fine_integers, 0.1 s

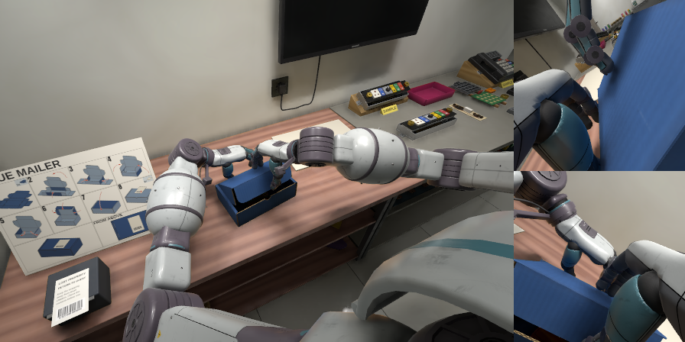R 661 85 128, 18 13 -97, 97 14 20, 76, tips 21 9 153, 30 105 155, 6 105 155. L 777 117 49, 9 -34 -93, -17 92 -36, 60, tips 21 -18 153, 29 -98 155, 6 -98 155. Base. Camera 138 332 697, 67 -28 -69, -42 -91 -4
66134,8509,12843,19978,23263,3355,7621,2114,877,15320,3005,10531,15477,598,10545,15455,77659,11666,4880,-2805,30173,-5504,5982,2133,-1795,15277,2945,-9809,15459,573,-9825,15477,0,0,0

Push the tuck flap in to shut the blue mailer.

66756,8546,12655,20081,23365,3119,6121,2127,1365,15322,3000,10549,15477,594,10553,15454,77632,11665,4854,-2805,30167,-5508,6005,2133,-1795,15376,2951,-9872,15460,577,-9827,15473,-14,3,0
